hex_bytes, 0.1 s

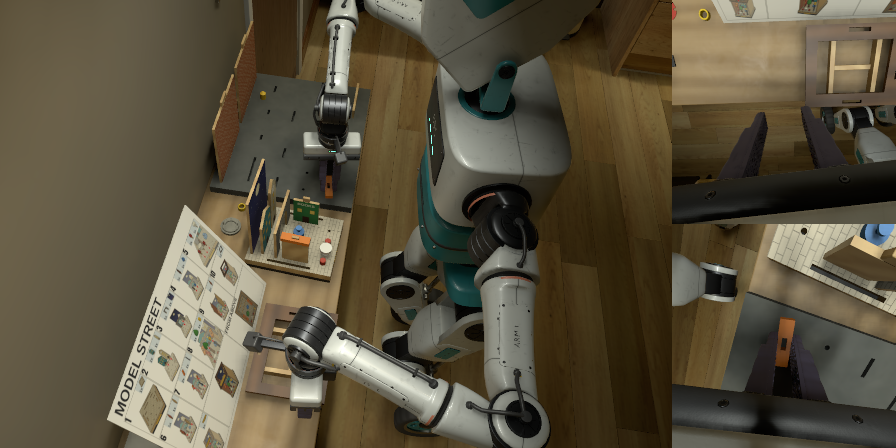R 52 1182 947, 0 100 0, -100 0 -5, 17. L 10 1049 365, 0 100 0, 3 0 100, 45. Base. Camera 1207, 5 82 57, 100 -6 0

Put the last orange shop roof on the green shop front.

82180E7AA7FD8038CCEE3800800800800800800A5F800800800
